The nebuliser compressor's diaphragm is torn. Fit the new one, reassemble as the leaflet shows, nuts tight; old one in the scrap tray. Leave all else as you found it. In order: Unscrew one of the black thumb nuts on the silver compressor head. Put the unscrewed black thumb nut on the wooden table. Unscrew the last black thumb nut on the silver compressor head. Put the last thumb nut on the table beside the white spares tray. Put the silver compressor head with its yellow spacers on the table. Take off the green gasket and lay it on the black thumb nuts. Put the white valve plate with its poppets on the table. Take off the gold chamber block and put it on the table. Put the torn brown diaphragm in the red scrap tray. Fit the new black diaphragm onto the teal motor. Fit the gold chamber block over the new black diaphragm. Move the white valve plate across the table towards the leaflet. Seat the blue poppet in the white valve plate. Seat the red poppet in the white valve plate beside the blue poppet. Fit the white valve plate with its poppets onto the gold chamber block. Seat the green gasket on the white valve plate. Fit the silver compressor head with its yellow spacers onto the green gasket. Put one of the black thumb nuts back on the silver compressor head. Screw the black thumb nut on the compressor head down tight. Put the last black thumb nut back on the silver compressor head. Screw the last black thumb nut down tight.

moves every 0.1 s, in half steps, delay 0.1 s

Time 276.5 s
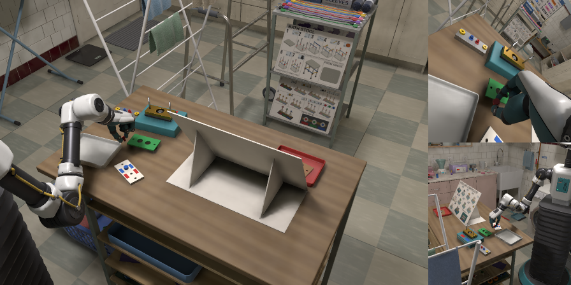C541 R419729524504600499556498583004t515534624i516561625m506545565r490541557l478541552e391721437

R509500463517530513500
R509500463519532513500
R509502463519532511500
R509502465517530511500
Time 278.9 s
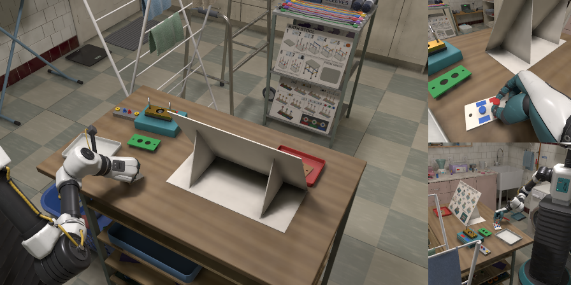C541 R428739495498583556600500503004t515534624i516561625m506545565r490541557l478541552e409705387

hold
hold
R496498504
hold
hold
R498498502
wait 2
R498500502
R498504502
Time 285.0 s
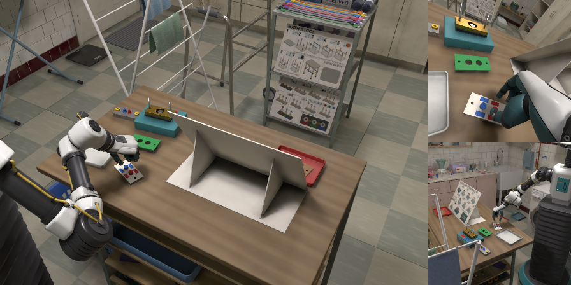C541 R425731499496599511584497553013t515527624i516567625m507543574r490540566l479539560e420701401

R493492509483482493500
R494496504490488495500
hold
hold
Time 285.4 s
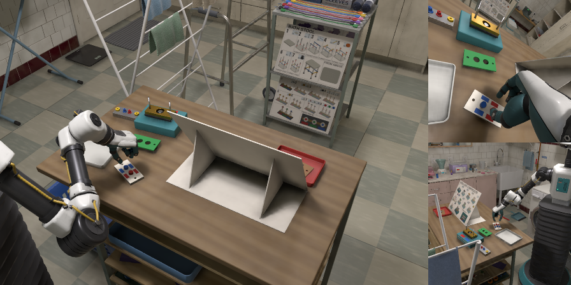C541 R425730500500600500577500563013t515527624i516567625m507543574r490540566l479539560e415707408

R498498502500500500500
hold
Ri499501500
Rt499495501i499506501m499500504r500500501
Rt499484502i500518502m499505522r500498512l501499505
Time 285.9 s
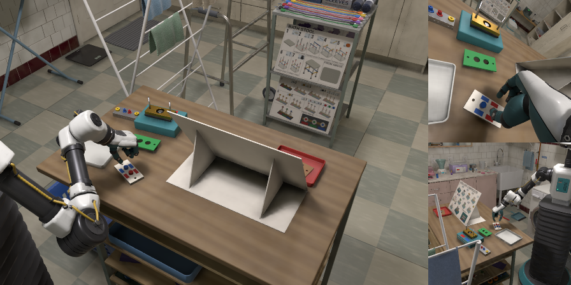C541 R425730500500600500577500563014t515527624i515568626m507543574r490540566l479539560e415708408

Rt499471501i503529501m497528544r498512541l501501525
Rt500468498i503528498m495552543r497539553l497524545
Rt501476497i506520497m498549526r496565539l491558538
Rm502536506r499548515l493558517
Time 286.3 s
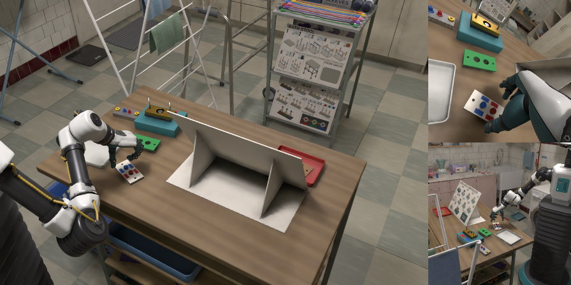C541 R425730500500600500577500563080t515495625i518599626m502581623r488563617l477549599e415708408

Rm502517500r500528500l496540496
Rr501512498l500516494
Ri500501500m500503500l500507496
R496502500t500514501i500486501m500489500r500491499l501494503
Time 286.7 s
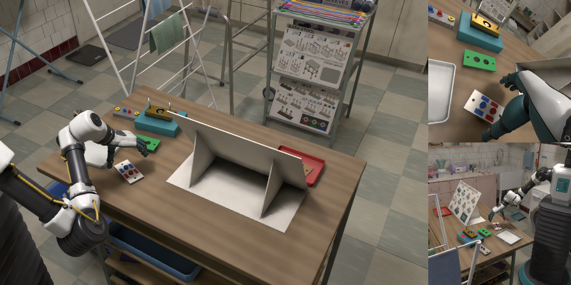C541 R425730500500600500577500563096t515488623i521606624m504605625r487605622l472603603e415708408

R496512500t500517501i500483501m500488500l501491505
R498518500t500515501m500488500r500488500l500489505
R498512500i500495500m500495500l500496502
Ri500498500m500495500r500494500l500497501
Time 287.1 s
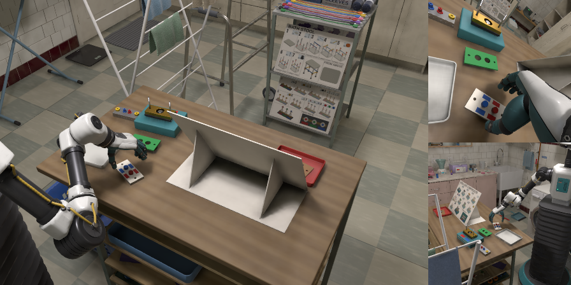C541 R425733500500600500577500563072t516504624i521589625m504593625r487593622l472592608e413709408

Rt500503500i500498500m500499500r500495500l500498501
Rt500511500i500494500m500498500
Rt500502500i500498500r500499500
R498520502t499497500i500501500m500497500
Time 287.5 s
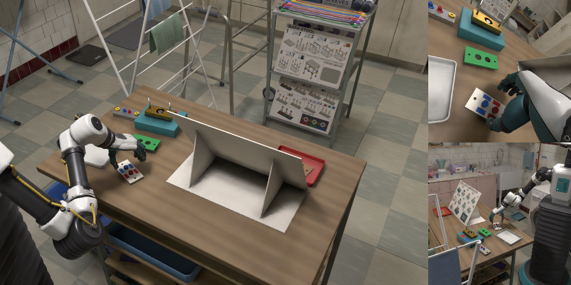C541 R425733500500600500577500563061t516511625i521585625m504590625r488588622l472589609e412709407

R498548502
R496554500t500497500
R496538498
R498518500
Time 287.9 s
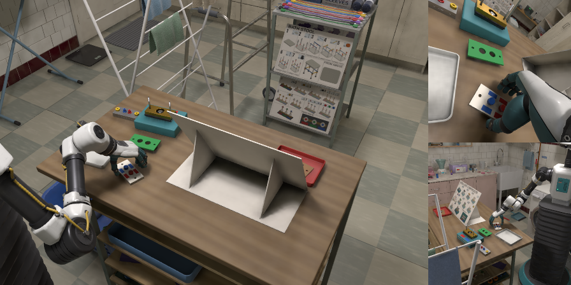C541 R425742500499600500577500563066t515507625i521587625m504588625r487588622l472590609e406714406

R498506500
hold
Rt500503500i500496500m500496500r500496500l500498500
Rt500510500i500494500m500489500r500489500l500490500
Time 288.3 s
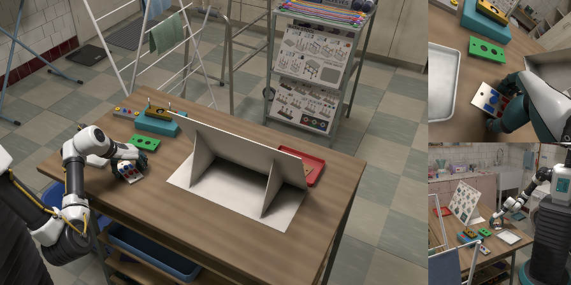C541 R425743500500600500577500563066t515507625i521587625m504587625r487588622l472589609e405715406

Rm500495500r500495500
R498498502t500504500i500495500m500495500r500495500l500497500
Rt500498500i500499500m500499500r500496500l500498500
Rt500505499i500497500m500497499r500495500l500497500
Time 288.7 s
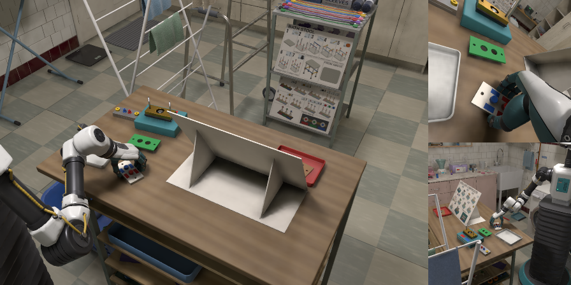C541 R425743500500600500577500563051t515514625i521580625m504580625r488580622l472581609e404715406

R498498500t501515498i499493500m500496499
Rt501522496i499489499m500494499r500497500l500498500
Rm500494499
Rt500521496i500488498m500491499r500496499l500497500
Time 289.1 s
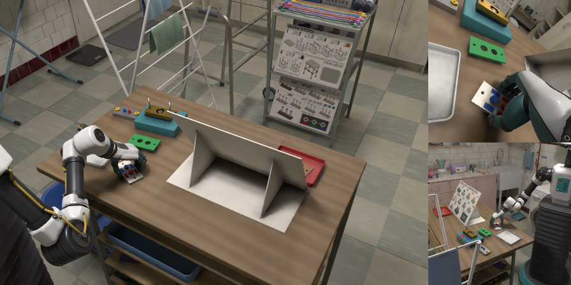C541 R425743500500600500577500563047t516516624i521579625m504578625r487577622l472577609e404715406

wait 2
Rt500518497i500490499m500493499
Rt499515498i500492499m500495499r501498500
R498494500t499511498i500494499
R498484500t498509499i500495500m501496499r500499500
R500472506t499508499i500496500
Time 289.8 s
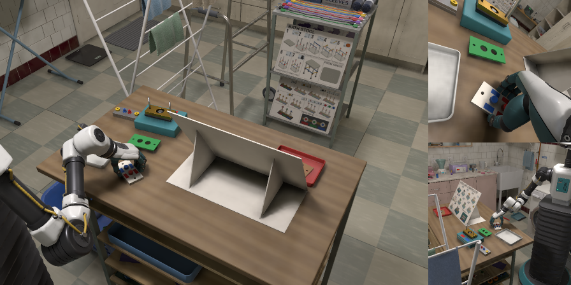C541 R425743500500600500577500563048t515515624i521578625m504577625r488576622l472575609e405715406

R506458522500496500500t499511499i500495500
R514446547500488500500t500512498
R524440576500480500500
R534442596500476500500i500495499
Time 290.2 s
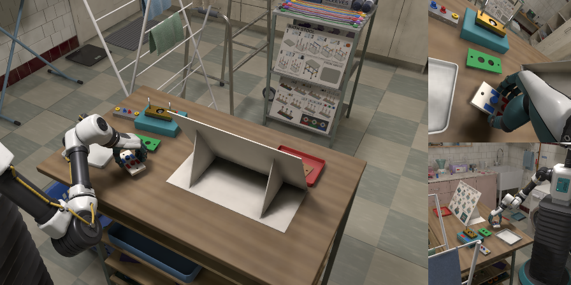C541 R427735506500600500574500568048t515515624i521578626m504578626r487577622l472575609e410712411

R536442603500474498500i500494499m500495499
R538440605500474498500t500513499r500498500
R536440605500474500500t500515498i500493499m500494499
R536442603502474500500t500516498i500492499
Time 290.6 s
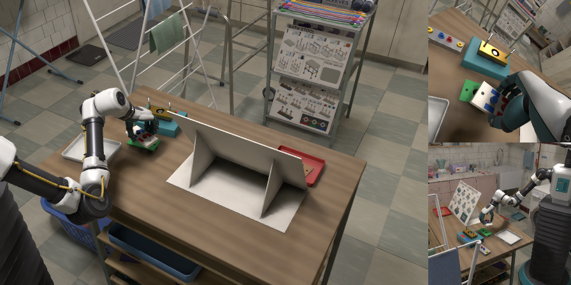C541 R436723527500600499560501580048t515515624i521578625m504578626r487576622l472575609e412710432

R536442603502472500500t500514498i500493499
R538446601502472498500t500513498i500494499
R538458603502472498500t500511499m500495499
R536472599502474498500i500495500
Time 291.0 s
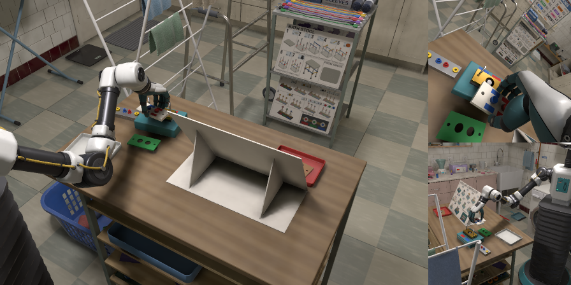C541 R444713548500600499544501590048t515515624i521578625m504578626r487576622l472575609e410702457

R529484582502480500500t500510499
R519490559502486498500t500511499
R506496528502492498500t500510499
Rt500509499i500496499m500496499
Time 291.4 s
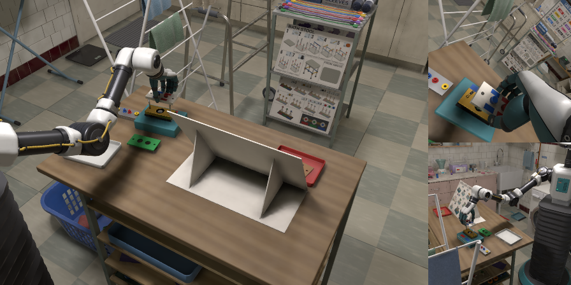C541 R450710564500600499531501595048t515515625i521578626m504578626r487576622l472575609e406689475

R498498496
Rt500508499
Rt500510499
Rt501513499i500494500m500495499
Rt501514498
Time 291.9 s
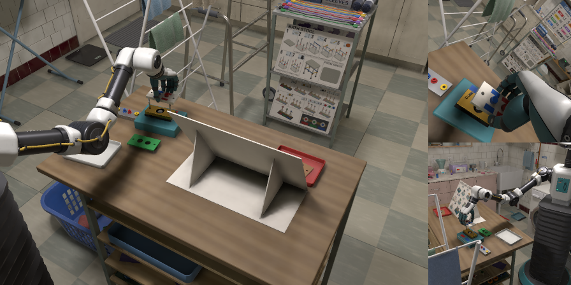C541 R450711564500600500531500595048t515515624i521578625m504578626r487576622l472575609e406688476

R498494494
Rt500511498i500495499
Rt499508499i500496499m500496499
Rt499507499
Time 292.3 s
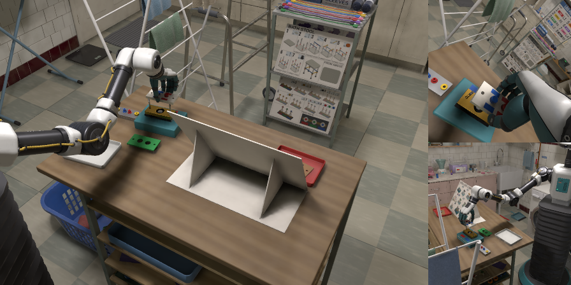C541 R450711564500600499531500595048t516516624i521578626m504578626r487576622l472575609e406688475

R496496498t499509499
Rt500513498i500494499m500495498
R494498498500500498500t500516497i500493499m500494498
R490500501498500496500t500516498
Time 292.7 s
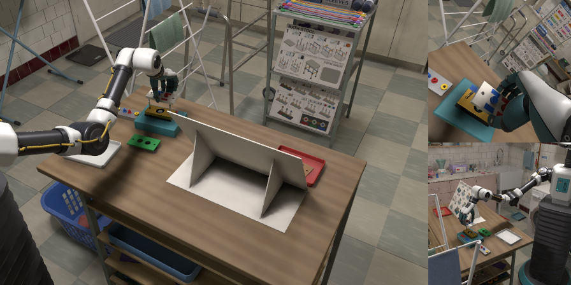C541 R450711564500600500531500595048t515515624i521578625m504578625r487576622l472575609e406688475

R482502503497502492500t500516498i499492500m500493499r500498500l500499500
R476504506497502490500
R480504506497502492500t500515498
R488502501t500512498i500494499m501494498
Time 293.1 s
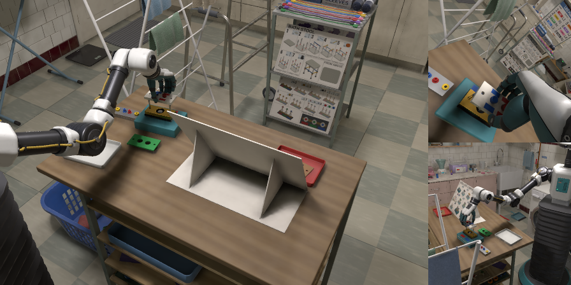C541 R447712565504600498532501595047t515516624i521578626m504578626r487576622l472574609e403690476

R496502498500500498500t500509499i500495499m501495499
R498506496t499507499i500497499m500496499r500499500
R498508498
R496506498t500509499i500496500m500496499
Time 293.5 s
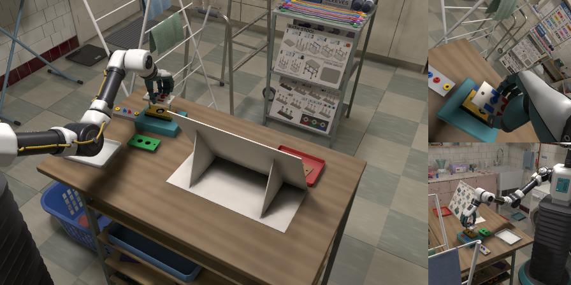C541 R446713565506600497532501595048t515515624i521578625m504577626r487575622l472574609e401691476

R496502498t500514499i500494500m501495499
Rt500517497i500492499m501494498r501498500
Rt500515498i500493499
Rt500512498i500494499m500495498
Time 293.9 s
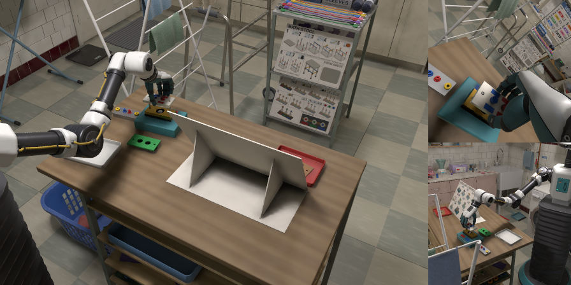C541 R446715565506600497532501595047t515515625i521578625m504577626r487575622l472574609e401692476

Rt500510499i500495500m500495499
Ri500496500
Rt500512499i500495500
R500494498t500511499i500495499
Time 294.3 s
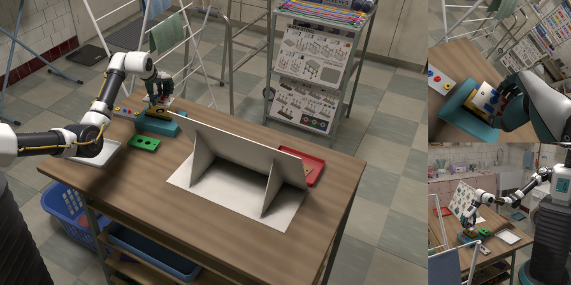C541 R446715565506600497532501595048t515515624i521578626m504577625r488575622l472574609e401692476

R500492498t500510499
Rt500509499i500496499m500496499r500499500
hold
Rt500511499m500495499
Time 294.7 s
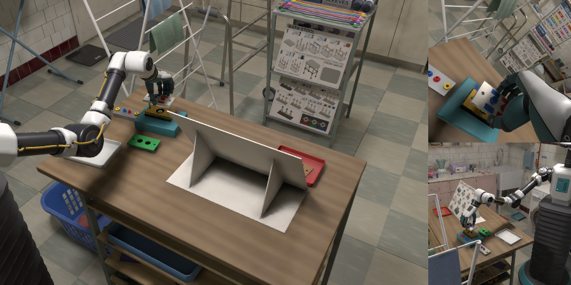C541 R446715565506600497532501595048t515515625i521578625m504577625r488575622l472574609e401691476

Rt500513498i500494499r500498499
R498498496t500514498
R498504496
R498512498t500512499i500494500r499500500
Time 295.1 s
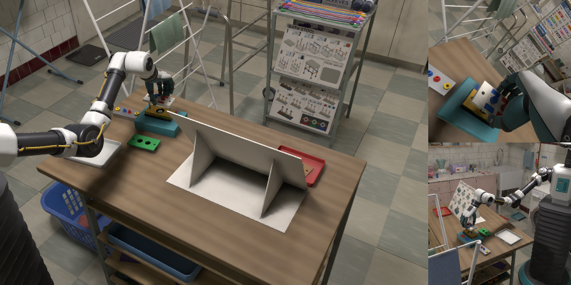C541 R446715565506600497532501595048t515515624i521578625m504578626r488574621l472574609e401691476

R496522498
R496532498t500511499i500495500
R498536498t500509499
R498532498t500508499i500496500m500496499
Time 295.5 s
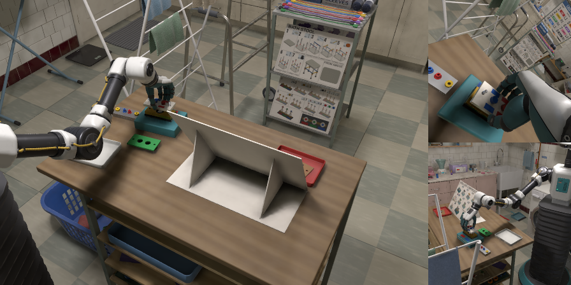C541 R446721565506600497532501595048t515515625i521578625m504578626r487574621l472574609e401693475

R498522498t500506499i500497500r501501500
R498514496t500504499i500498499m500497499r500501500
R498504498t500501500i500499500m500499500r499500500
R498500498t500499500i500502500m500502500r499501500l500502500
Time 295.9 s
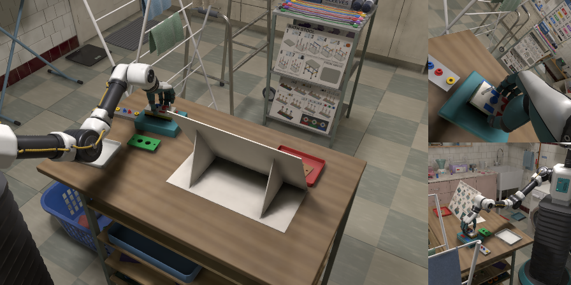C541 R446726565506600497532501595049t515514624i521578625m504577625r487575621l472574609e400695474

Rt500497500i500504500m500504500r500503500l500504500
Rt500494500i500507500m500507500r500509500l500509500
Rt500492500i500507500m500508500r501512500l501512500
Rt500495500
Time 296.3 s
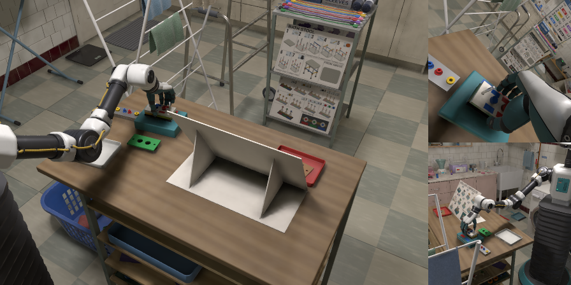C541 R447726565506600497532501595059t515509625i521584625m504583626r487581621l472581610e400695474

hold
Rl500502500
Rl500502500
hold
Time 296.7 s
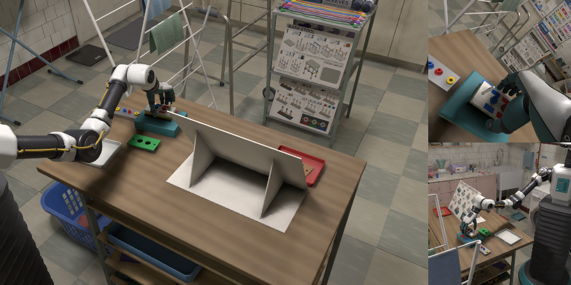C541 R447726565506600497532501595066t515506624i521587625m504587626r487588621l473589609e400695474

hold
R496486498
R496472496
R498452498
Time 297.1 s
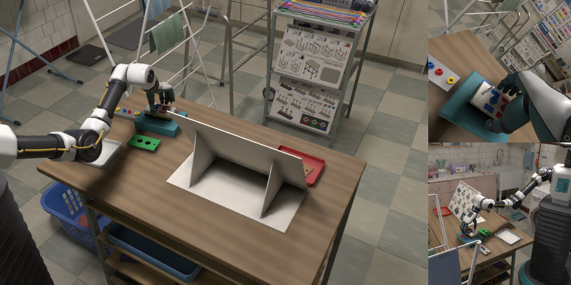C541 R446725565506600497532501595066t515506624i521587625m504587626r487588621l473589609e400695474

R500440494t500499500i500502500m500502500r500502500l500503499
R499428482503502508500
R497430464505502514500t500499500
R495456432505502510500
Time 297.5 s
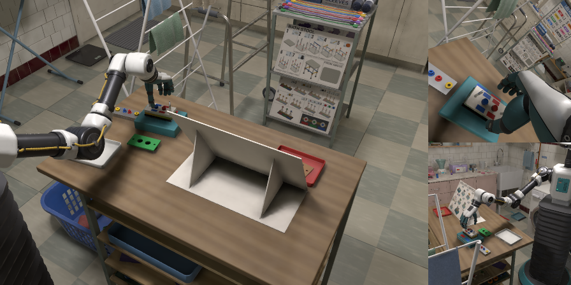C541 R446713563503600498533500595069t515505624i522588626m504589626r487589621l473591609e402692475

R491492406502502504500
R488530399500504502500
R487552409
R488572419498502502500
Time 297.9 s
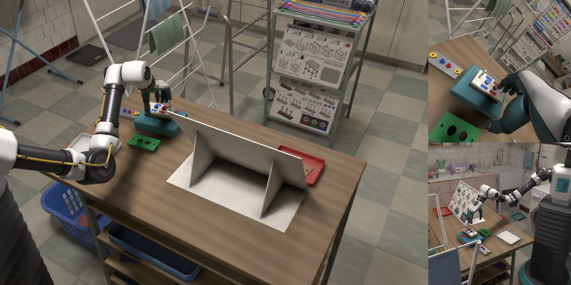C541 R444714546501600501535499594069t515505624i521589625m504589626r487590621l473591608e412699457

R490576425498502500500
R491564439
R493544456
R496520478
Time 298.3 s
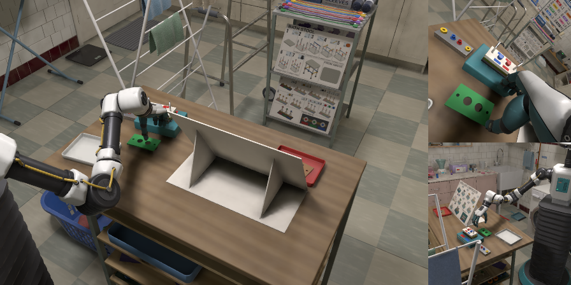C541 R443728532501600500535500594069t515505624i521589625m504589626r487590621l473591608e419704435

R497506492
hold
hold
hold
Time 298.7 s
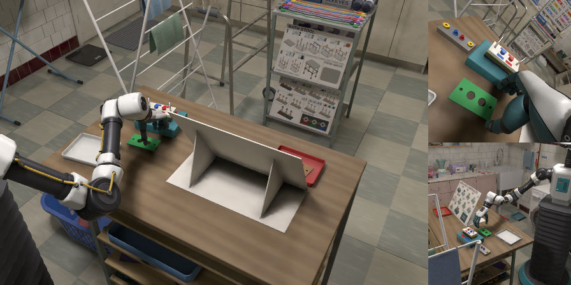C541 R442730530500600500535500594069t515505624i521589625m504589626r487590621l473591608e420703431

hold
hold
R498498500
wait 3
R500526500500502500500
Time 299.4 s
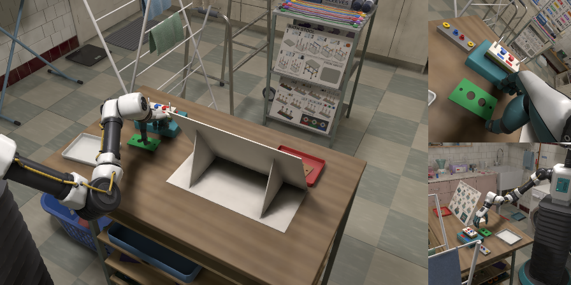C541 R442730530500600500535500594069t515505624i521589625m504589626r487590621l473591608e419704431

R500552500
R498552500
R498532500
R498514498
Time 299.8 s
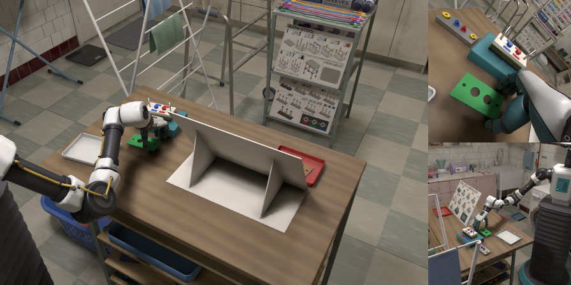C541 R443739531500600500536500593069t515505624i521589625m504589626r487590621l473591608e416707431

hold
hold
Rt500506500i500494500m500494500r500493500l500495501
R498496500t500512500i500488500m500488500r500487500l500488501
R498498500m500489500
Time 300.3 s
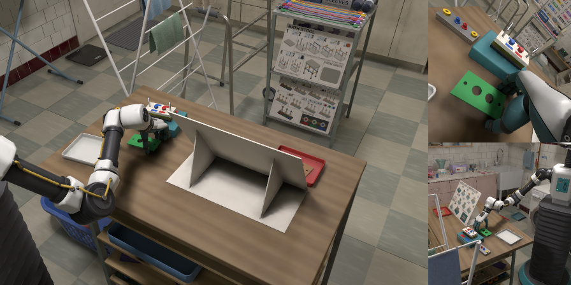C541 R443741531500600500536500593067t515506624i521587626m504588626r487588621l473590609e415708431

Rt500506500i499498500m500499500r500495500l499495499
Rt501514499i499496500m500499499
Rt501523497i499491499m500497499l500501500
Rt501522496i500489498m500494498
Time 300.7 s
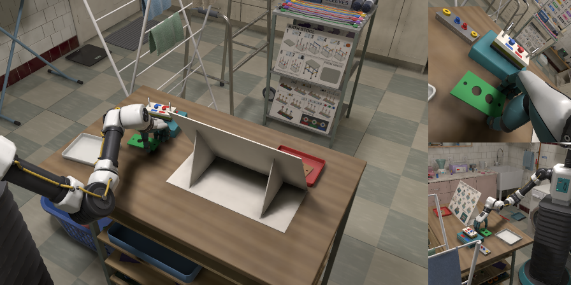C541 R443741531500600500536500593055t515512625i521582626m504582626r487578621l472580609e415708431

Rt501522496i500485498m500491498r500498500l500497500
Rm500490498
Rr500498500
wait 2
R498488498
R498476500
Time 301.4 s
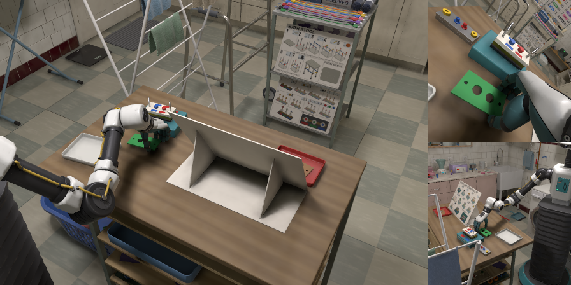C541 R443741531500600500536500593053t515514624i521582625m504582625r487576621l472577609e415708431

R502458506
R507444517
R517428535
R526418550
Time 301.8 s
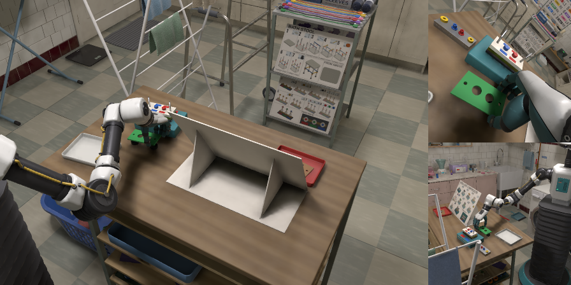C541 R444734532500600500536500593053t515514624i521582625m504582625r487576621l472577609e417705434

R531412560
R531414564
R536426569
R540446573
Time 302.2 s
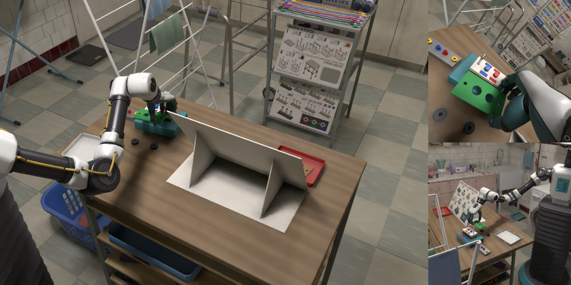C541 R450718544500600500536501593053t515514624i521582625m504582625r487576621l472577609e416699451

R540472573500500500500
R533492562498500502500
R519500537
hold
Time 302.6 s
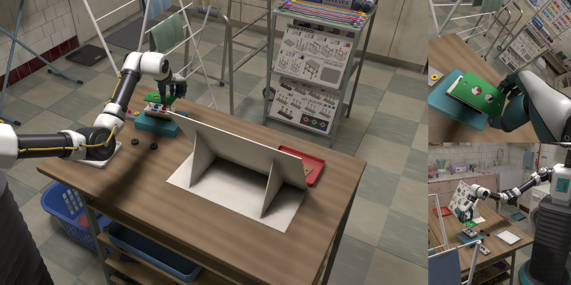C541 R458711558498600498536502593053t515514624i521582625m504582625r487576621l472577609e411687472

R500498498
R498496496502500498500
hold
R494500498
